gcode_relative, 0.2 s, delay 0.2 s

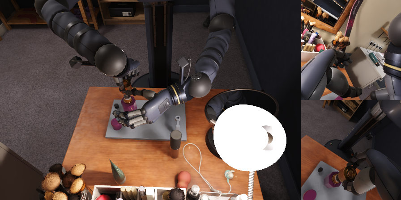R 509 -181 173, 0 0 -100, -98 17 0, 35, tips 15 22 124, 24 72 125, 6 72 125, -10 43 56, -22 42 51. L 620 -178 210, -40 -89 -22, -91 41 0, 68, tips 15 -5 125, 21 -89 125, 4 -88 125, -12 -89 122, -27 -89 109. Camera 991 -106 674, -63 1 -78, 8 100 -5

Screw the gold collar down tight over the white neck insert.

T1 G91 G1 X0.0 Y0.0 Z0.0 A0.0 B0.0 C0.0 S19.8
T2 G91 G1 X-10.0 Y17.2 Z-5.4 A4.7 B-1.7 C4.6 S67.8
